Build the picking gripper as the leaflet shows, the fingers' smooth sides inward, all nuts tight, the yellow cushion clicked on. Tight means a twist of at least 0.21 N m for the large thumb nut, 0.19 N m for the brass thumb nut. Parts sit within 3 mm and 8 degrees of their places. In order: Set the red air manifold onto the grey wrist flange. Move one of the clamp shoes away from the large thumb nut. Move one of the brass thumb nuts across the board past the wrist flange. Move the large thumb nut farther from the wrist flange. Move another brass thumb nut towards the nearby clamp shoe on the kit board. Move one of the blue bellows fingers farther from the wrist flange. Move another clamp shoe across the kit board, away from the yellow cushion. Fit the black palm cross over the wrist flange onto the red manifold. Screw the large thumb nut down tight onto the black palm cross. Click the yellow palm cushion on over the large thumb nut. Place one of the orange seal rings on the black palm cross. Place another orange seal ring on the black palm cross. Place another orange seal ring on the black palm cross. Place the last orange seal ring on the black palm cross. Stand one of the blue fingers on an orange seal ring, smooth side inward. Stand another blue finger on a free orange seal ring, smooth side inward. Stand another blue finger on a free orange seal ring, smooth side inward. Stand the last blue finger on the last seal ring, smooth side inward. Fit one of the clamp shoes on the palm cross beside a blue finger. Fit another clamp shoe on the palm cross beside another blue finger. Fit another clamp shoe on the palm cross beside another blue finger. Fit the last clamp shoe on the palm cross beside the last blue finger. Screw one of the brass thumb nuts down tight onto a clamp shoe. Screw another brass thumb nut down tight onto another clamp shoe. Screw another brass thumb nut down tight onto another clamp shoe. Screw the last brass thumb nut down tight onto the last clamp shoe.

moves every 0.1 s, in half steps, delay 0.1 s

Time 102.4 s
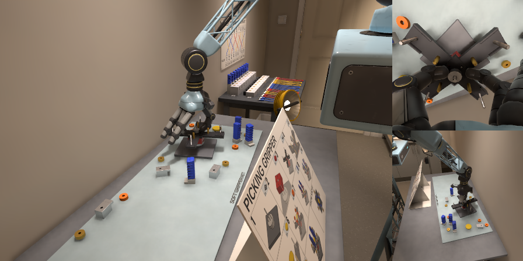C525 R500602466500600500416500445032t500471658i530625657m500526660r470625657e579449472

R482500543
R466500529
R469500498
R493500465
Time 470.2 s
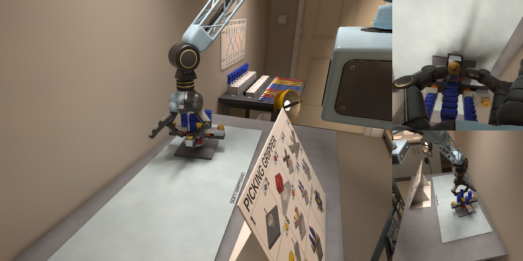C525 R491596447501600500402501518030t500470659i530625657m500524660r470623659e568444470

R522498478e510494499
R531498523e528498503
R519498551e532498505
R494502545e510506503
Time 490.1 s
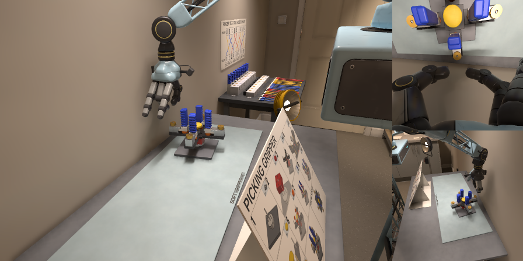C525 R474574475500600501459500409033t500471658i530624658m500527660r470624658e573445470

R497432501e515464490
R498444499r500504497
R498464499
Rr500502498
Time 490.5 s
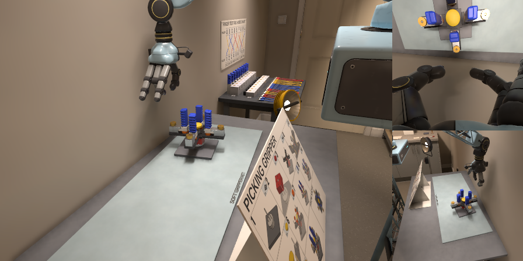C525 R474560475500600500459500409048t500463659i530624657m500535661r470623659e575437468

hold
hold
hold
hold
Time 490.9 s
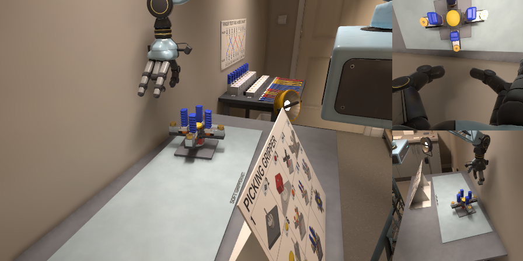C525 R474558475500600500459500409049t500462660i530624657m500535661r470625657e576436468

hold
hold
hold
hold
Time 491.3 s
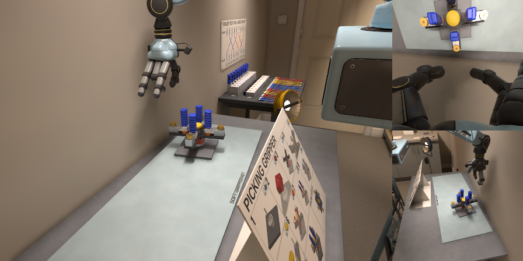C525 R474558475500600500459500409049t500462660i530624657m500535661r470625657e575436468

hold
hold
hold
hold
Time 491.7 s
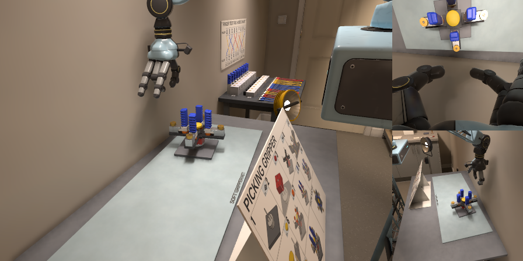C525 R474558475500600500459500409049t500462660i530624657m500535661r470625657e575436468

done
